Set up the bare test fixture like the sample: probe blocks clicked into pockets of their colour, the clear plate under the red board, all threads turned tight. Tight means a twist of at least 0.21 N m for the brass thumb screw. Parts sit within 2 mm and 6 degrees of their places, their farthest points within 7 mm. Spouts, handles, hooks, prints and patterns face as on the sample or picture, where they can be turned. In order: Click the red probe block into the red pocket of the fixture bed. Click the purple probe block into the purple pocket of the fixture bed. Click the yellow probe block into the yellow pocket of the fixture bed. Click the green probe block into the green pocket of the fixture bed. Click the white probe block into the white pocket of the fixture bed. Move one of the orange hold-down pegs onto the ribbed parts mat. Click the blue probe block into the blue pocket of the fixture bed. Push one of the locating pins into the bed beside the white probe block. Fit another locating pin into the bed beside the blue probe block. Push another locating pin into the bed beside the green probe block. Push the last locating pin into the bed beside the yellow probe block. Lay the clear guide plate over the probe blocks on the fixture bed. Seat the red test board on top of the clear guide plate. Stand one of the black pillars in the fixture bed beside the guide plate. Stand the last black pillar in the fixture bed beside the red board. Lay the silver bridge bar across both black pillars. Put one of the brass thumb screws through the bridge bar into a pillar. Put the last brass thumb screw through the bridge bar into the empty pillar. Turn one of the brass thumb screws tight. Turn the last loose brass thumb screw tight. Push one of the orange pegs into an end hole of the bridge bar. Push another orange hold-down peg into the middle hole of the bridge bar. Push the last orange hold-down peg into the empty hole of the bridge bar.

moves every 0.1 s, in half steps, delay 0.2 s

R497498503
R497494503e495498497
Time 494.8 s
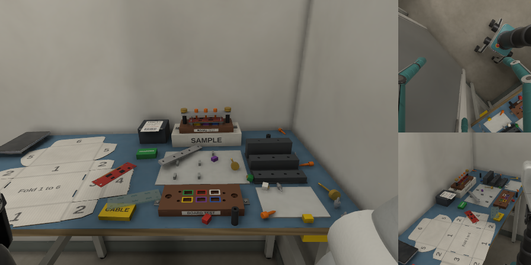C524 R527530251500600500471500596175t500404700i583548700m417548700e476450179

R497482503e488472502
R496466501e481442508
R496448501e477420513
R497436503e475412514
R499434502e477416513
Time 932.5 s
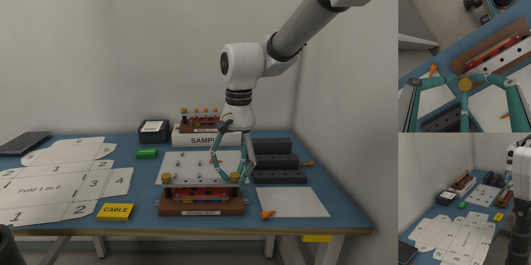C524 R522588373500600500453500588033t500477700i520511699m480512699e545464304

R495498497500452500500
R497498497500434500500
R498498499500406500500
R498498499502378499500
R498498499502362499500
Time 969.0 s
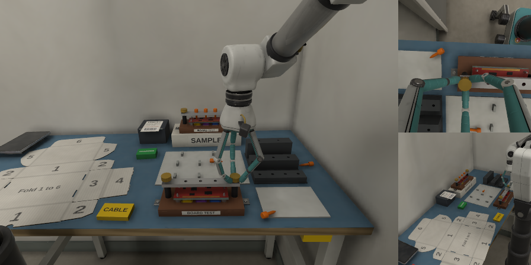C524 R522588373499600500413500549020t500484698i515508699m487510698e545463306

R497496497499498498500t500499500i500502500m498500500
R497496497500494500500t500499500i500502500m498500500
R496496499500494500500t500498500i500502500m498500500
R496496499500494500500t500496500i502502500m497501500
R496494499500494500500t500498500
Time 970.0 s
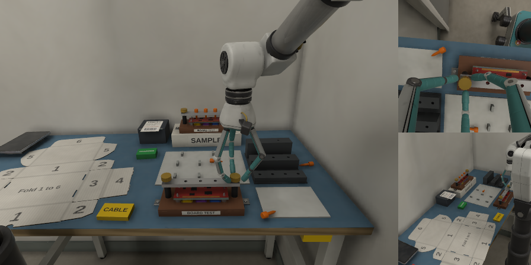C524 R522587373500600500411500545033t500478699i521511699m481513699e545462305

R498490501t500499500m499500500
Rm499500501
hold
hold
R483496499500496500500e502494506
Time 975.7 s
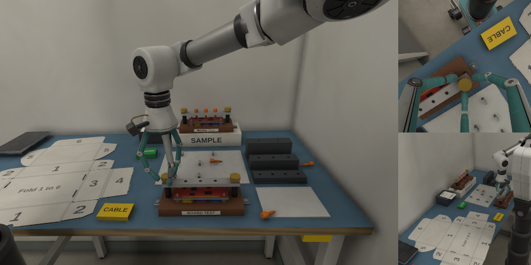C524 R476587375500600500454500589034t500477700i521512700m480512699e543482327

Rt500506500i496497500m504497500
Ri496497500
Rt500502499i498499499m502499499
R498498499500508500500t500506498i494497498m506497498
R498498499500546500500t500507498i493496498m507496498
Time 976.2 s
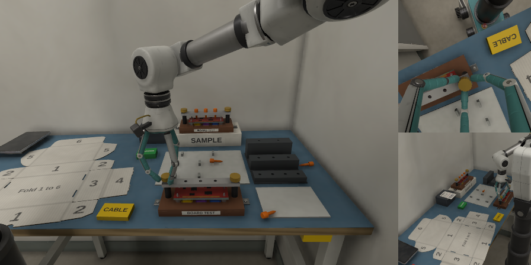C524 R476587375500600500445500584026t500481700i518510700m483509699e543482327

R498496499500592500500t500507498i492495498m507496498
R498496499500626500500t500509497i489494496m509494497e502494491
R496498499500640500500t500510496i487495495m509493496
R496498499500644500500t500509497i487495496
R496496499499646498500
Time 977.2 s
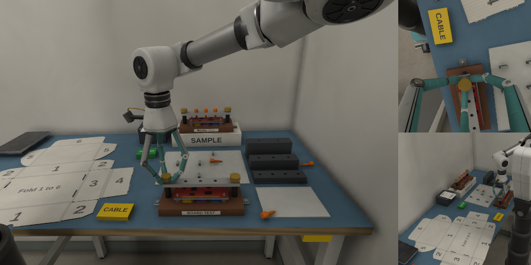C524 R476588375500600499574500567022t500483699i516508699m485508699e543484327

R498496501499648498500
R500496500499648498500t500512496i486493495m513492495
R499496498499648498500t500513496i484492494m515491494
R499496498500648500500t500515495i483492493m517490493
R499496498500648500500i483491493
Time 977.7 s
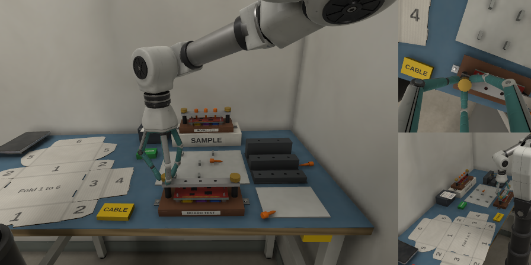C524 R476588375500600500595500470022t500483699i516509699m485508699e543484326

R499496498500648500500
R499496498499646498500
R499496498499646498500
R499496498499648498500e501496496
R499496498499648498500
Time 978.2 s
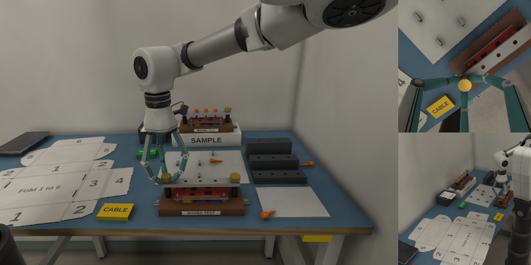C524 R476588375499600500522500402022t500483699i515509699m485508699e543485325

R499496498499648498500i482490493m518489492
R497496497499648498500
R497496497500648500500
R497496497500648500500
R497496497500648500500t500509498i488494496m511492496
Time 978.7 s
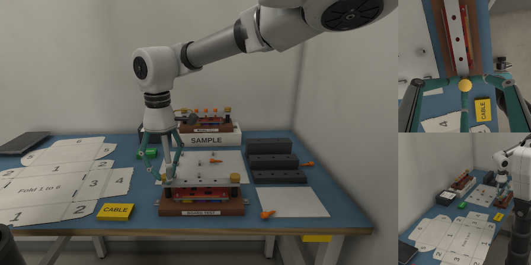C524 R476588375500600500427500431022t500484699i516509699m485509699e543486325

R497496497499646498500
R497496497499640498500t500510497e501494498
R498496499500602500500t500509497
Ri489494496m510492496
Rt500508497m509493496
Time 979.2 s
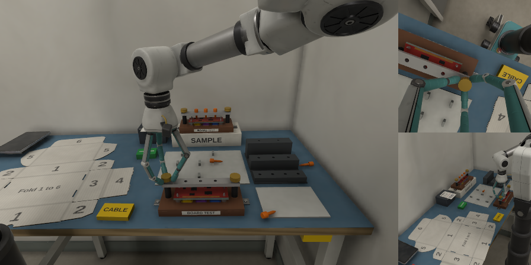C524 R476588375500600500404500527022t500483699i516509699m485509699e543487324

Ri490495496
hold
Rt500509498i488494496m511492496
Rt500505499i494497498m505496498
Rt500499500i500500501m499500500
Ri501501500
Rt500498500i501501500m499501500
Rt500498500i501501500m498501500
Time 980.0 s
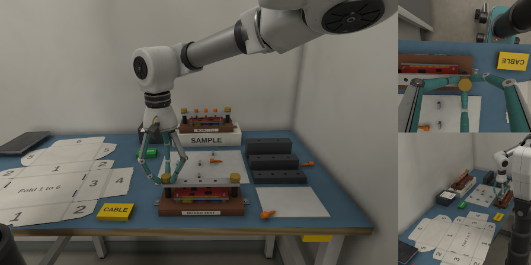C524 R476588375500600500413500550026t500481699i518509700m484509699e543486324

Ri502501500
Rt500498500i501501500m498501500
Rt500498500i501501500m498501500
R497498497500492500500t500498500
R497498497500478500500
R497498497500464500500m499501501
R498498499500456500500
R498498499500452500500
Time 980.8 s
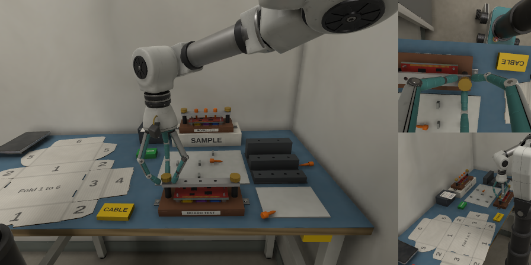C524 R476587375500600500411500546032t500477699i520511699m481511699e543486324

R498498499500452500500i501501500
R498498499500434500500
R498498499500406500500
R498498499500378500500
R498498499502362499500
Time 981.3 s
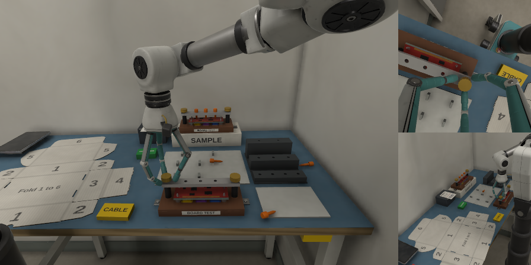C524 R476588375500600500401500513034t500477699i520512699m480512700e543486324

R498498499502356499500
R497498497500354500500
R497498497500354500500
R498498499500352500500
R498498499500352500500
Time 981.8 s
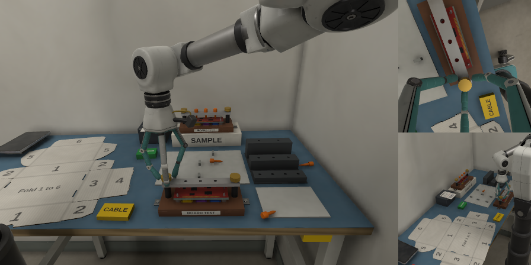C524 R476588375500600500430500429034t500477699i521512699m480512700e543486325

R498498499500352500500
R498498499501354502500e504484499
R498498499501354502500
R498498499501354502500
R498498499500352500500
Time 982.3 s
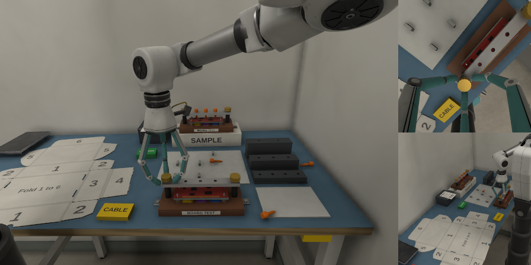C524 R476588375500600500526500403034t500477699i521512699m480512700e543485325

R497498497500352500500
R498498499502352501500
R498498499501352502500
R498498499501354502500
R497498497500354500500
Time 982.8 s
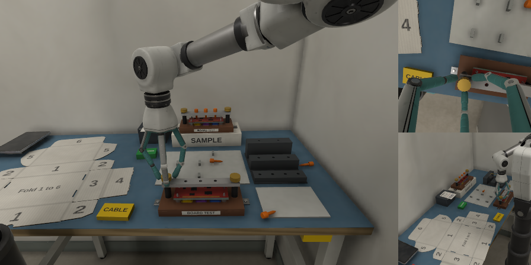C524 R476588375500600500596500473034t500477699i521512699m480512700e543484326

R498498499500354500500
R498496499500352500500e502486501
R498496499500352500500
R498498499500352500500
R497498497500352500500
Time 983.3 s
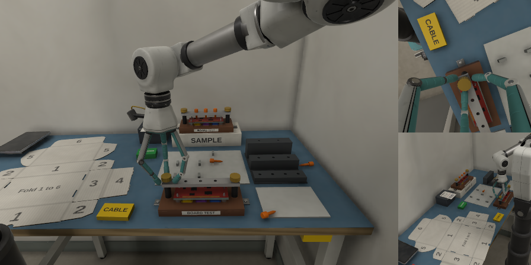C524 R476588375500600500573500569034t500477699i521512699m480512700e543483327

R498498499501352502500
R497498497501354502500
R498498499500378500500
R498498499500422500500
hold
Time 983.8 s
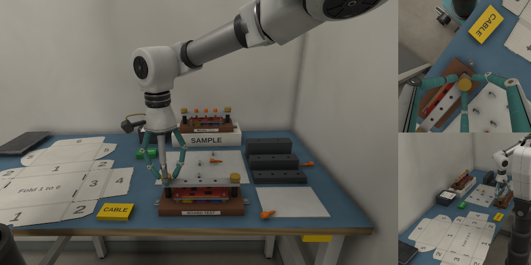C524 R476588375500600500477500597034t500477699i521512699m480512700e543482327

hold
Rt500504500i496497500m505497500
hold
Rt500504500i496498500
Ri496498499m504498499
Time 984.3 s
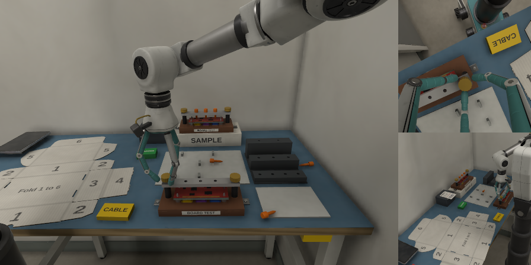C524 R476588375500600500446500584032t500478699i520511699m481511700e543482328

Rt500506498i490495497m509495497
Rt500511496i485492494m514492494
R498498499500524500500i486492495
R498498499500568500500t500509497
R498496499500610500500t500509497i486492495m514492495
R497496497499634498500t500510497i484492495m513491495
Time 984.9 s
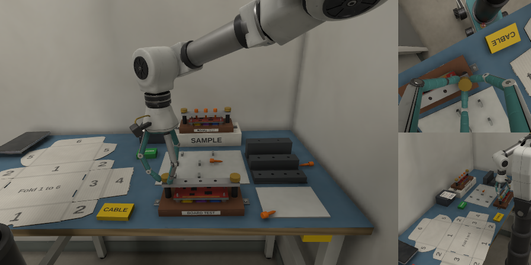C524 R476588375500600500452500588022t500483698i516509699m486509699e543482328

R497496497499644498500t500511497i484493494
R496496499499646498500i483493494m514491495
R496496499499648498500e504496493
R498496499502648499500t500512496i483492494m515490494
R498496499502648499500
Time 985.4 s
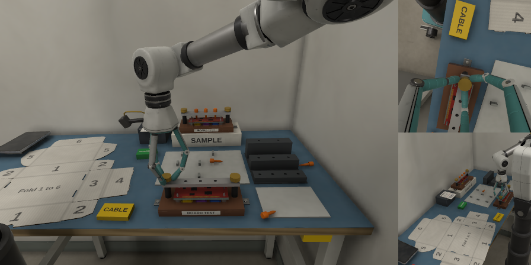C524 R476588375500600499542501591022t500482698i516508699m486509699e543483327

R498496499500646500500
R498496501499646498500
R498496501499648498500t500513496i482491493m517489493
R498496501499648498500
R498496499500648500500t500514495i481491492m519489492e502490493
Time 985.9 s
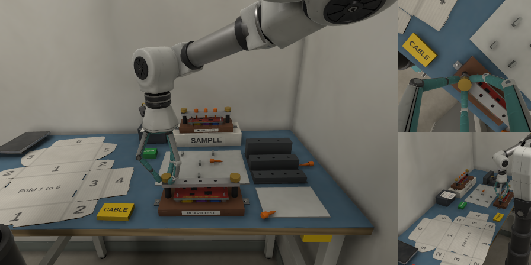C524 R476588375500600500599500510022t500482698i516508699m485508699e543484326

R498496499500648500500
R498496501499648498500
R498496499499648498500i481490493
R499496498499648498500
R499496498499648498500
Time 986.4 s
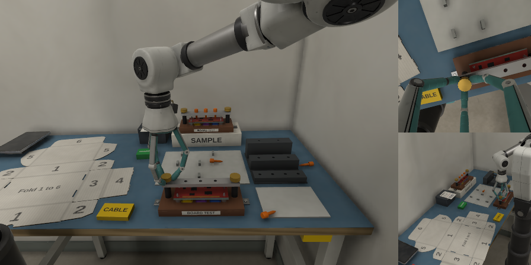C524 R476588375500600500559500419022t500483698i515509699m485508699e543484326

R499496498499648498500
R499496498499648498500
R499496498499648498500
R499496498499646498500
R499496498499646498500
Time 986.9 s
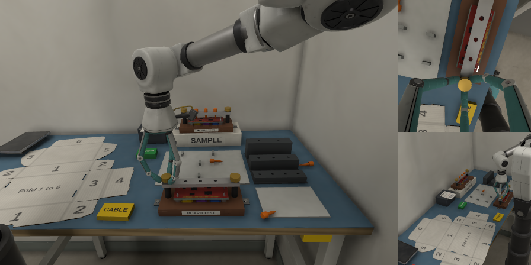C524 R476588375500600500460500408022t500483698i515509699m485508699e543485325

R499496496499648498500
R499496496500648500500e502492491
R499496496500648500500
R497496497500648500500
R497496497499622498500
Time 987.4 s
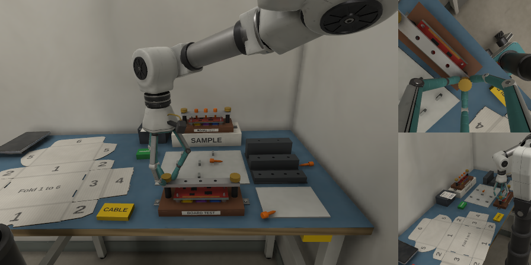C524 R476588375500600500401500487022t500483698i516509699m486509699e543487324

R497496497499578498500
hold
hold
R497496497500504500500
hold
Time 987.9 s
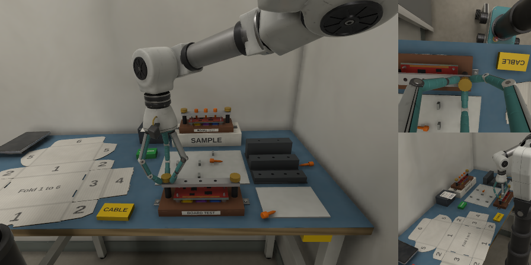C524 R476588375500600500413500550022t500483698i516509699m486509699e543487324

hold
Rt500510497i485492494m514491494
Rt500503499i495497498m505497498
Rt500499500i501500500m499500500
Rt500499500i501501500m499500500
R498496499t500498500i502501500m499501500
Rt500498500m499501500
hold
Rt500501500
R498498499500498500500t500499500i501501500m498501500
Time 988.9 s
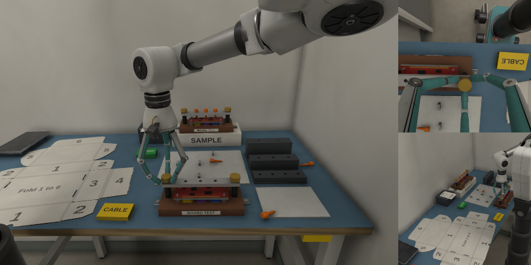C524 R476588375500600500414500551028t500480698i518510699m483510699e543487324

R498498499500484500500t500498501i502501500
R498498499500470500500t500497501m498501500
R498498499500458500500t500498501
R498498499500454500500
R498498499502452499500
R498498499502446499500
